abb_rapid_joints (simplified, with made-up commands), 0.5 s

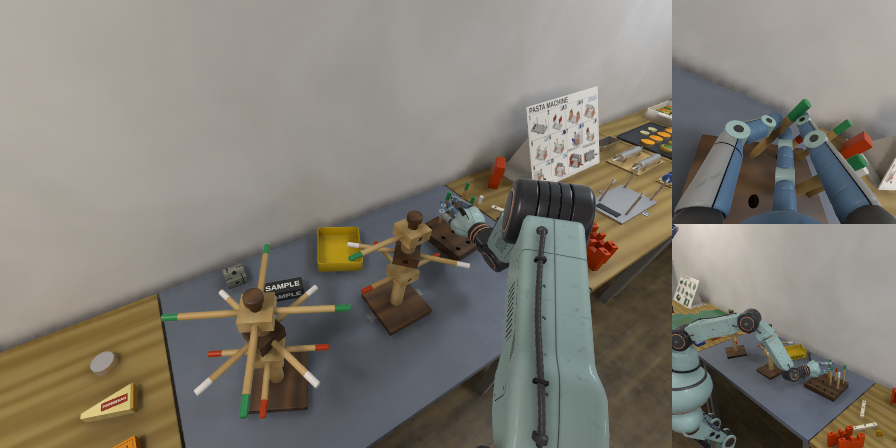R joints 51 63 82 -43 -64 110, 559 -507 113, 97 -22 -12, -22 -97 8, 17, tips 0 -10 148, 14 15 156, -15 11 156. Torso joints 273. Base. Head -29 42. Camera 46 170 730, 65 -35 -67, -48 -88 0
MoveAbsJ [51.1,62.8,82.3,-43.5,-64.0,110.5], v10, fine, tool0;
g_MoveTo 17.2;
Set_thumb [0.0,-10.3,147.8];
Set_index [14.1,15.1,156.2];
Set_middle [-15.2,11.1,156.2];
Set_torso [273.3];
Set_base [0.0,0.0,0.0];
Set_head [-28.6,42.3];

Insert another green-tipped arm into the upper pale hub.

MoveAbsJ [51.0,56.3,86.4,-44.6,-60.8,112.1], v100, fine, tool0;
g_MoveTo 2.1;
Set_thumb [0.0,-4.3,145.7];
Set_index [14.2,12.7,156.2];
Set_middle [-14.6,8.2,155.7];
Set_base [0.1,0.1,0.0];
Set_head [-28.4,42.3];
